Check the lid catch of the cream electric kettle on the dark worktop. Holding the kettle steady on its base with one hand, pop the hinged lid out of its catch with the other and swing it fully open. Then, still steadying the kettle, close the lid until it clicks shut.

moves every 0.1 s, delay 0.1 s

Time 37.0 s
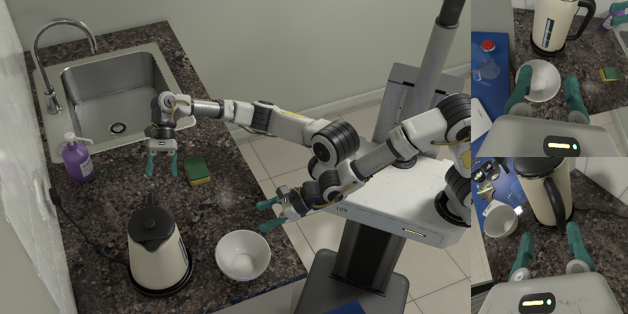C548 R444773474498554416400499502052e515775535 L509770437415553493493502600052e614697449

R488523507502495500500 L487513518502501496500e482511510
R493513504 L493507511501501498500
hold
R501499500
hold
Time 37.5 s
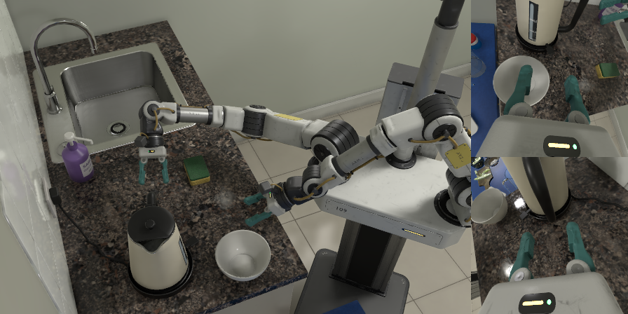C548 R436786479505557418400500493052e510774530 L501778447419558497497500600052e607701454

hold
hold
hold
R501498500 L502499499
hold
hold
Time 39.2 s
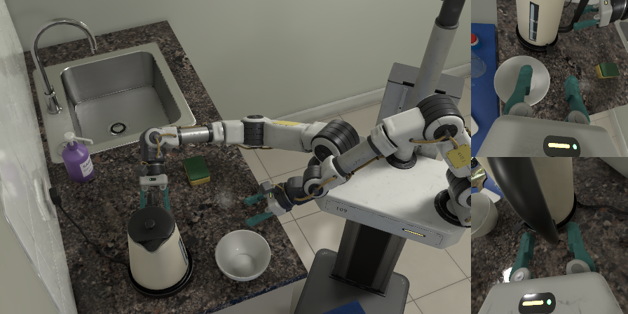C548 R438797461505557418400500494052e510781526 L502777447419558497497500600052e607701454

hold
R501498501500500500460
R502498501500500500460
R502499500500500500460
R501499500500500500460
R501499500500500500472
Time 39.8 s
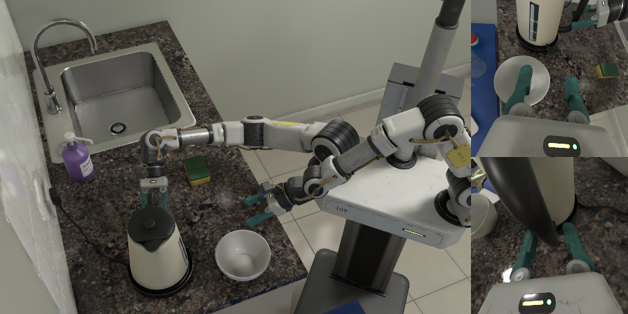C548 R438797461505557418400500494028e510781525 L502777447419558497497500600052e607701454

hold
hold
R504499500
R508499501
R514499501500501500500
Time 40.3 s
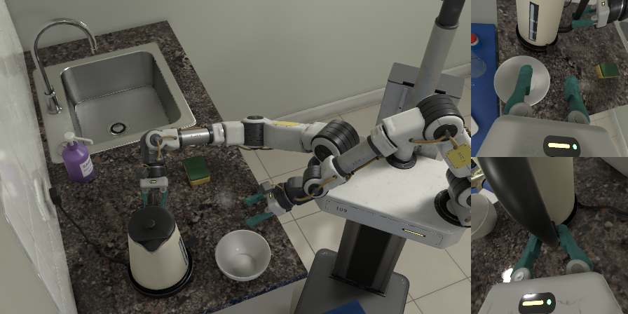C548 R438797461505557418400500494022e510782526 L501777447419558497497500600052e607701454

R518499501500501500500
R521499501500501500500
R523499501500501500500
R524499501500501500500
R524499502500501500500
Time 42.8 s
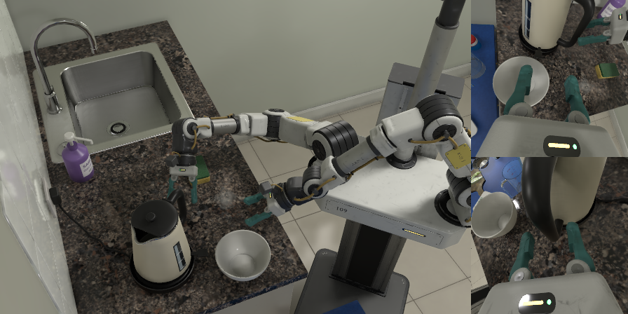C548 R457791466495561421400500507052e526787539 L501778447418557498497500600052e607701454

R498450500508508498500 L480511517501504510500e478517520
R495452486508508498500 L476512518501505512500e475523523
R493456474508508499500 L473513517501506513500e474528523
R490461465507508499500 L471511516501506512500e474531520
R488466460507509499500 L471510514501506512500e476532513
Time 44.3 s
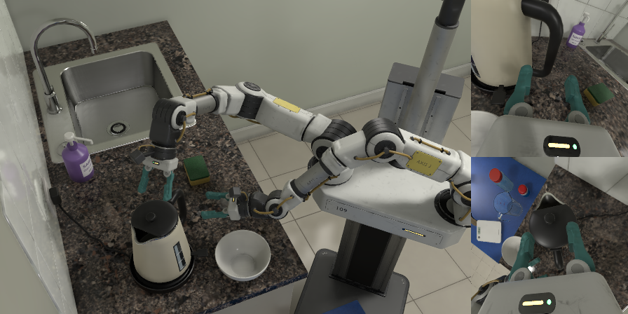C548 R444751441478582447407500538052e503745520 L473789462404521516516500599052e584729465

L501499500
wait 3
R501506496 L492501501500501501500
R499514491 L482503503500503501500
R497520488499500501500 L475505504500504500500
R496520487498500501500 L473505504500505500500
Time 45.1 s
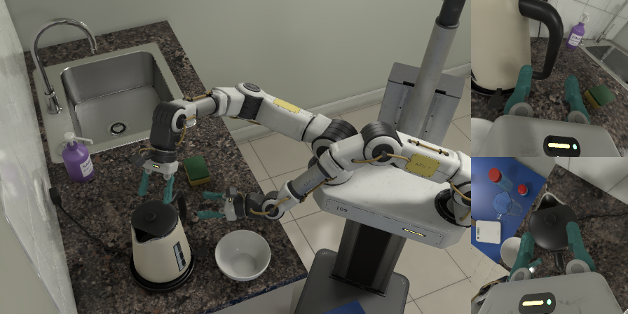C548 R444754439478582447407500538052e503746520 L469789463404520517518500598052e582733464

R497518488 L476505505500505500500
R498515489 L480504504500504500500
R499512491499500501500 L485503504500503500500
R499509494 L488501503
R500505497 L494500502
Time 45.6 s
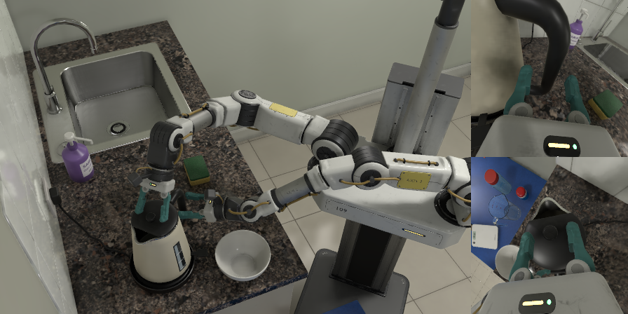C548 R442763434478581445407500538052e501751518 L457792464405521524524500597052e577749458

hold
hold
R502498500499500500460 L503498501500501501460
R501498500499500500460 L502498501500501500460
R501498501500500500460 L502499500500500500460
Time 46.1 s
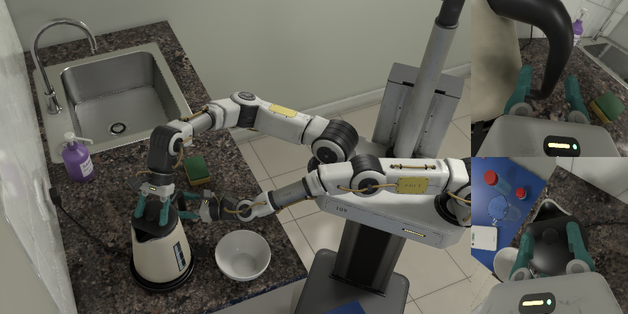C548 R441765432477580444407500538052e501752518 L454793465406521525526500597052e577753457

hold
L503499501500500500464
R502499500500500500460
R502499500500500500477
hold
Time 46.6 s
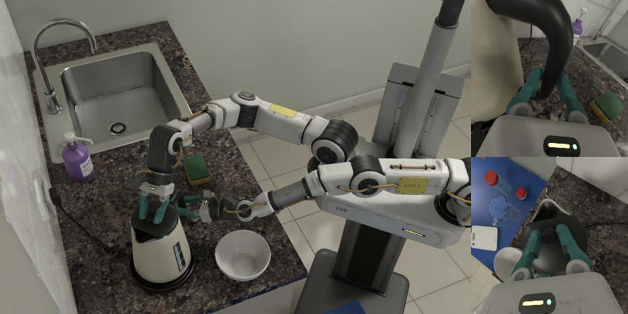C548 R441765432477580444407500538022e501751518 L454793465406521526526499597022e577753457

hold
R502496501498500501500
R503493502496500503500
R503488504493500504500
R504483506492500505500
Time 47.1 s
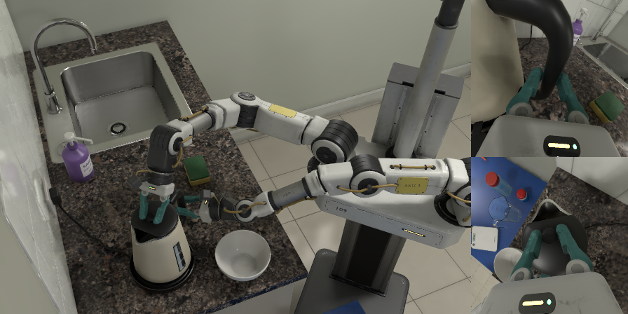C548 R441765432477579443407500538022e501752519 L454793465406521525526499597022e577753457

R506479508490500506500
R508477510488500507500 L505499502501500500500
R508476511487500507500
R508477512487500507500
R508474515486501507500
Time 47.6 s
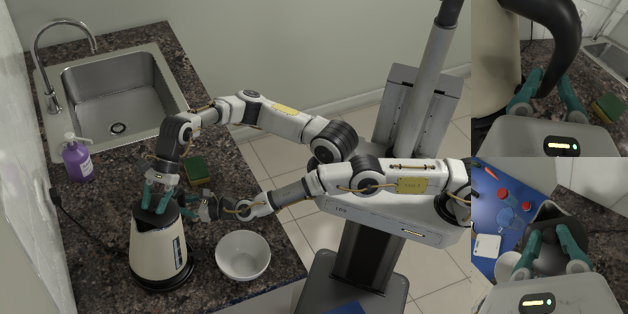C548 R443759436470566432408498538022e505757526 L454792465405520525526502596022e577753457

R509475517486501507500
R510487516489500506500
R508491515489500506500
R508493515488501506500
R509494516488501506500
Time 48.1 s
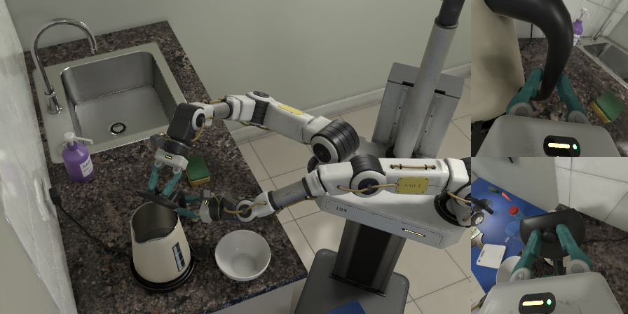C548 R447751444463546420408496540022e512766535 L454793465406521525526500597021e577753457

R509496515490501506500
R508497514491501505500
R507499511493501503500
R506500510495501502500
hold
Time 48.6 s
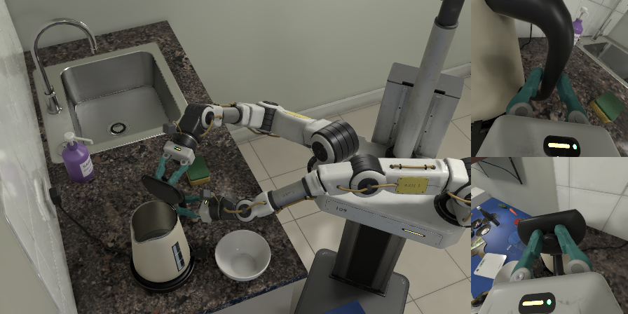C548 R449750450459528413409494541017e520779539 L454793465406521525526500597021e577753457

R503499504
hold
hold
R503499503500500500500
hold
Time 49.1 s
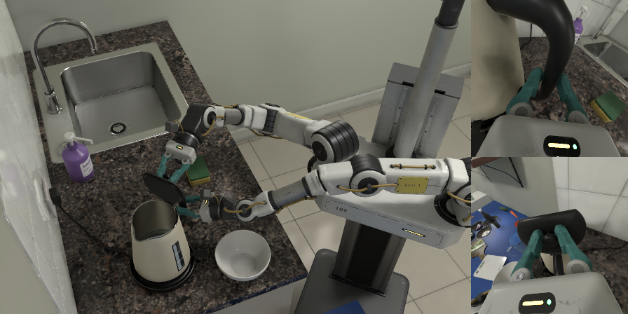C548 R450750451458525413409494542017e522781539 L455793465406522525526500597021e577753458

hold
R500499498503500498500
R498499494507500496500
R496499490510500495500
R495500487511500495500
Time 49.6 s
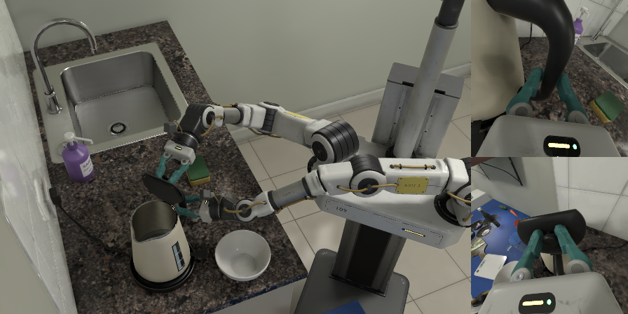C548 R449750450459529414409495542017e520778539 L454793465406521525526499597021e577753457

R494502484511499495500e481479488
R493504483511499495500e481481485
R493506483511499495500e483481485
R493508483511499495500e484480484
R494511483511499495500e486484484
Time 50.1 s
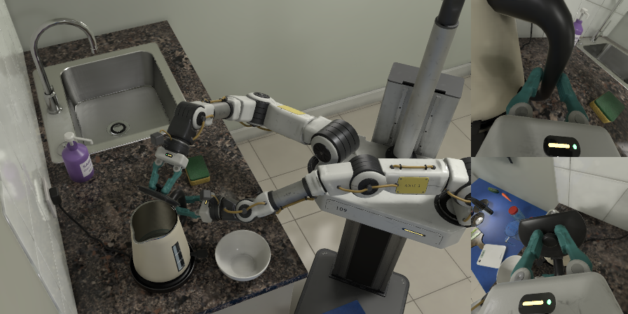C548 R446751443464550422409496540017e511765534 L454793465405521525525499597021e577753457

R495513484510499495500e486485482
R495515486511499495500e488487484
R497516488511499495500e490487484
R498518490511500494500
R499519492511500494500
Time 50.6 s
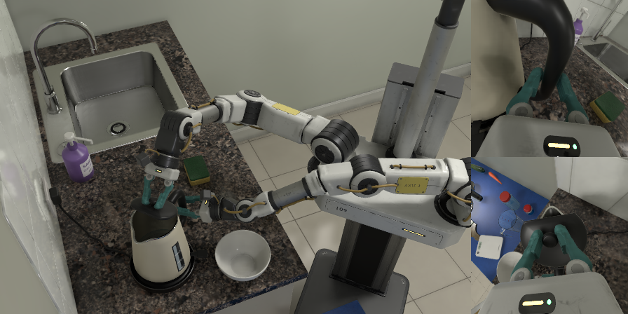C548 R443757436470567432408498538017e504756525 L454793465406521525526499597021e577753457

R500518495511500495500
R501516497509500495500
R501514500506500497500
R502512502
R503509503
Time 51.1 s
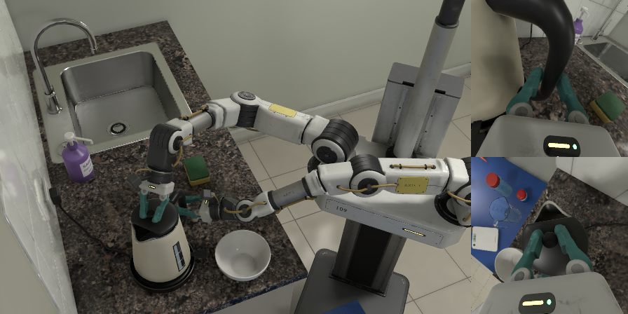C548 R441764432477579443407500538017e501751518 L454793465406521525526500597021e577753457

R503510503
R503510503
R502511503
hold
hold
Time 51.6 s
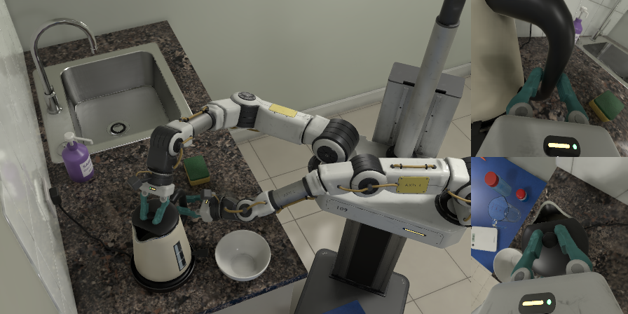C548 R441765432477579444407500538017e501752518 L455793466406521525526499597020e577753457

hold
R503504502
R503501501501500500535
R503500500
R503500501
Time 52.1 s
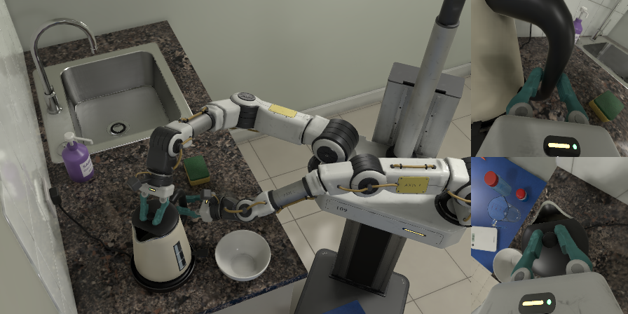C548 R441766432477579444407500538017e501752518 L455793466406521525526499597020e577753457

hold
hold
hold
R502497501
R504491506
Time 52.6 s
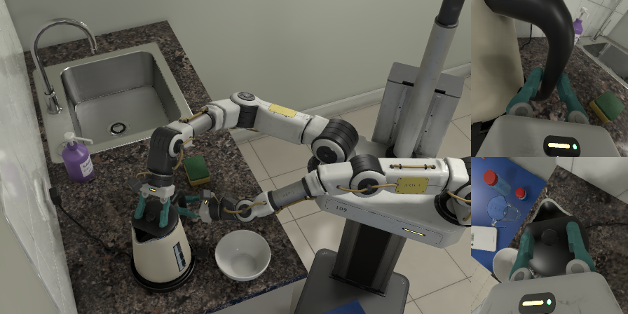C548 R441766432477580444407500538052e501752518 L454793465406521526526499597020e577753457

R505484511
R506476517
R506470520500500500520 L502497501
R505465523 L500497503499498501500
R503463524 L497497505499496501500
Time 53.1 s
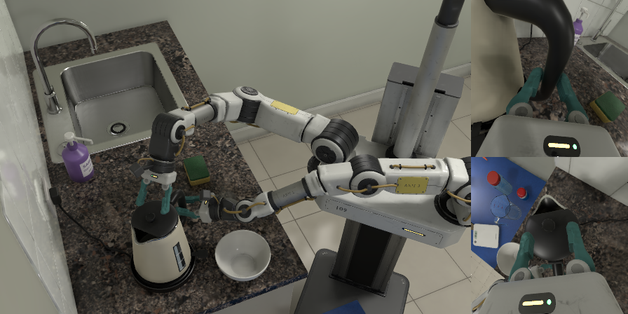C548 R443758438477580444407500538052e503749521 L454793465406521525526499597020e577753457

R501465523 L494497507499495501500
R500468520 L494497509500495500500
R500473517 L496498510500496500500
R500478514 L499496507500497501500e502531500
R502499501 L504497501500500500500e499500500
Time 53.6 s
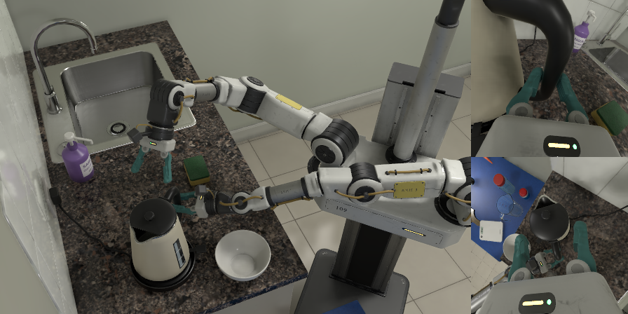C548 R443742448477580444407500538072e505741522 L451793467404522518518500598020e577763458

Le499485502
hold
hold
hold
L504497501500500500532
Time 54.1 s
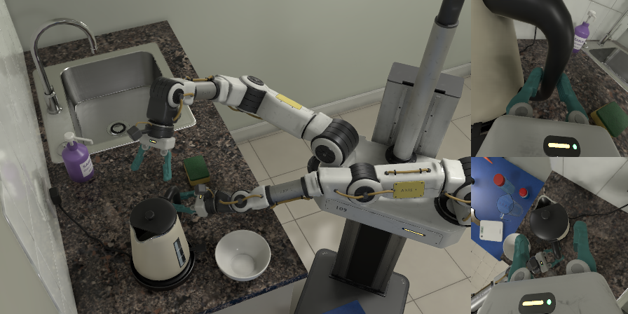C548 R443741449477580444407500538072e505741523 L450793468404522517517499599020e577762458

L503499501
hold
R502498501
hold
hold
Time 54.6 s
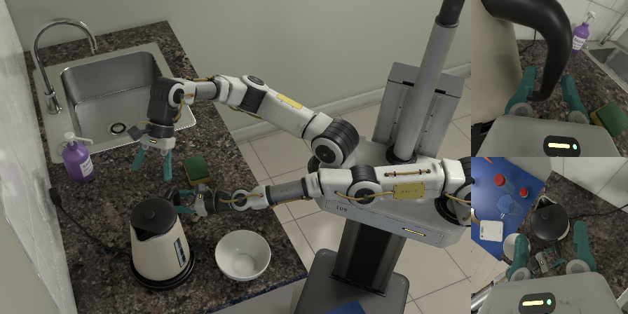C548 R443741448477580444407500538072e505741522 L450793468404522517517499599039e577764458

hold
L504499500
hold
L507498498
Re500501500 L513496497499501500500e499463505
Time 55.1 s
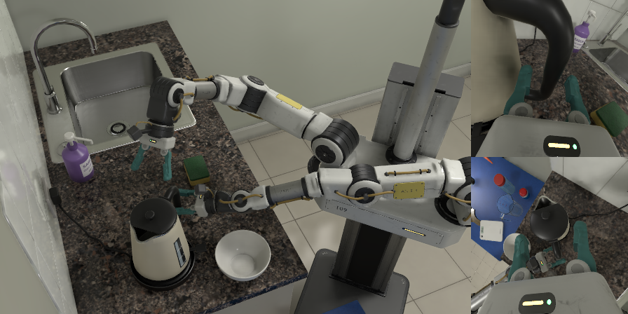C548 R443741449477580444407500538072e505741522 L450793468404522517517499599052e577763458

L522493495499501498500e502447505
L529490493499502496520e506445504
L534486489499502494500e511446501
L538482486499503493500
L537481486499503493500
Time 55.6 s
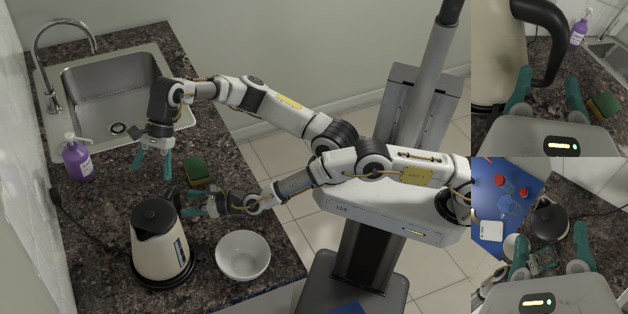C548 R443741449477580444407500538072e505741522 L461789464405526518519500598052e579738460

L533479486498503493500
L527480487498503493500
L522482488499503494500
L515487492
L507494496
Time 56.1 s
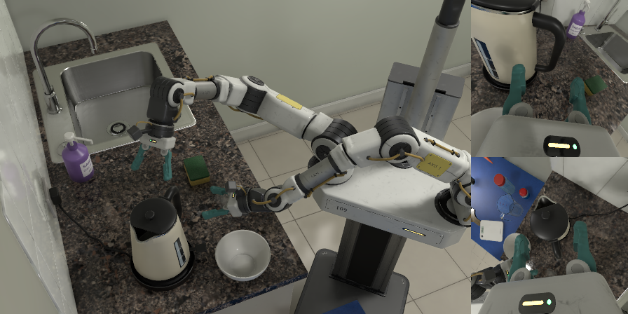C548 R443741449477580444407500538072e505741522 L475781458409536522523500597072e588718456

L502498499500500499500
hold
hold
hold
L502499501
L502499501
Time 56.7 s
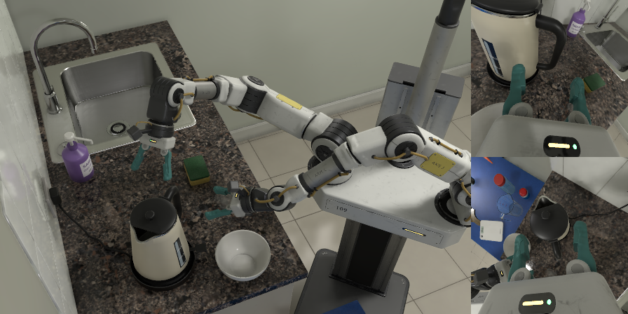C548 R443741449477580444407500538072e505741522 L477779456410538522524499597072e590717455

L502498501
hold
hold
hold
hold
hold
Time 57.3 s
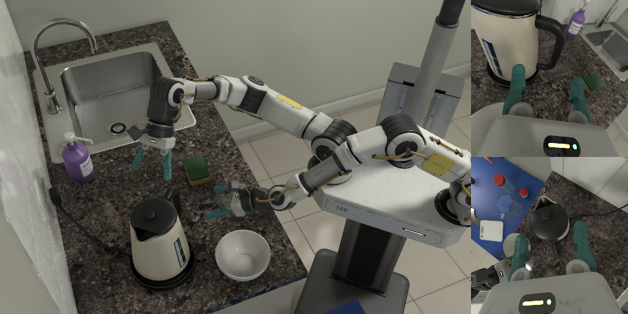C548 R443741449477580444407500538072e505741522 L477778456410538522524499597072e590716455

hold
hold
hold
hold
hold
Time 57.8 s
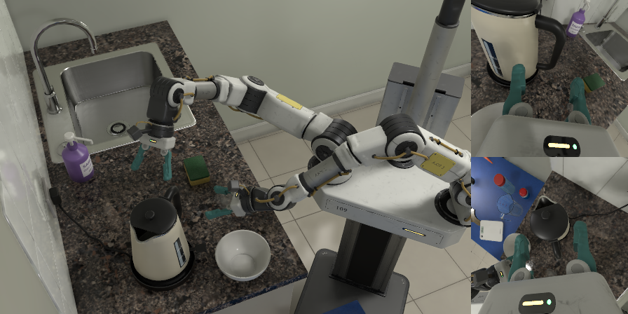C548 R443741449477580444407500538072e505741522 L477778456410538522524499597072e590716455

done
